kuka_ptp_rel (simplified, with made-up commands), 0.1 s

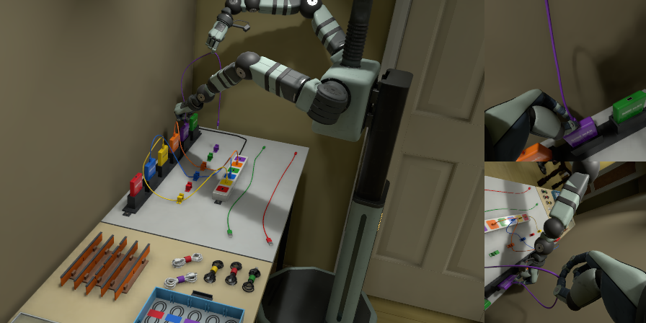R joints 136 21 38 70 6 -57 -100, 600 -103 410, 34 4 -94, -12 99 0, 0, tips 16 34 91, 18 44 92, 5 38 53, -9 36 47. L joints 104 -12 27 59 18 1 24, 673 -42 134, 10 -42 -90, -97 -24 1, 0, tips 13 -30 105, 14 -44 105, 5 -38 54, -8 -36 48. Torso joints 770. Base. Camera -165 1643 945, 29 -84 -46, -93 -37 10

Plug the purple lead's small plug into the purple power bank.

R: GRIP(0.1)
L: PTP_REL {A1 -0.28, A2 0.01, A3 -0.08, A4 0.00, A5 -0.09, A6 0.26, A7 -0.02}
L: GRIP(0.1)
